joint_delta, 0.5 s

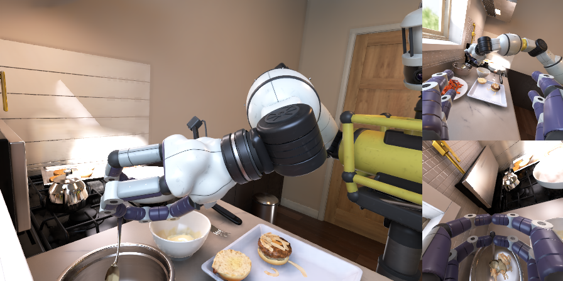R joints 119 -6 -127 62 -107 88 54, 994 -141 173, 63 -63 -45, -76 -37 -54, 0, tips 29 -13 210, 29 10 210, -29 14 211, -29 -14 211. L joints 30 85 -19 124 -21 35 -138, 600 310 247, 38 -92 -7, -88 -38 28, 202, tips 29 117 235, 29 -117 234, -29 -117 234, -29 117 234. Torso joints 503. Camera 1062 310 381, -50 -85 -19, -87 49 7

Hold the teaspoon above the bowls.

R510503521463540528442500t500502499i500498500m500498499r500502499 L500499500499499501500500
